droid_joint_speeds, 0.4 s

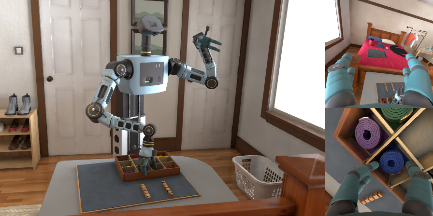R joints 6 40 -40 103 22 -85 -71, 379 -272 52, 9 -21 -97, -35 91 -23, 57, tips 18 -8 131, 19 66 131, -19 92 115, -19 -28 131. L joints 58 41 4 140 -108 88 -49, 407 157 711, 80 -59 -13, -56 -80 21, 112, tips 19 66 131, 19 -66 131, -19 -66 131, -19 66 131. Torso joints 762. Base. Camera 1416 -1171 739, -69 68 -24, 69 72 4

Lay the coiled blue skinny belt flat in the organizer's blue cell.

[0.19, 0.30, -0.10, 0.40, 0.30, -0.25, 0.19, 0.41, 0.000, 0.009, -0.002, 0.000, 0.000, 0.000, 0.000, 0.000, 0.000, 0.000, 0.000, 0.000, 0.00, 0.00, 0.01, 0.01, 0.01, 0.01, 0.01, 0.00, 0.000, 0.000, 0.000, 0.000, 0.000, 0.000, 0.000, 0.000, 0.000, 0.000, 0.000, 0.000, 0.000, 0.000, 0.000, 0.000]
